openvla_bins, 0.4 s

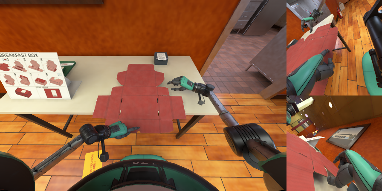R 191 -64 661, -71 7 70, -60 -57 -56, 30, tips 15 16 124, 15 77 125, 6 44 75, -10 40 67, -21 40 59. L -116 237 550, -1 63 78, -84 42 -35, 0, tips 26 -84 88, 27 -144 96, 5 -40 63, -10 -38 58, -21 -38 54. Base. Head 0 48. Camera 1348, 0 -62 -79

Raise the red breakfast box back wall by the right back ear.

131 127 134 128 128 128 78 128 128 128 128 128 128 128 128 128 128 128 128 128 128 128 127 134 137 132 133 123 0 128 128 128 127 128 129 128 128 128 128 128 128 128 128 128 128 128 128 128 128
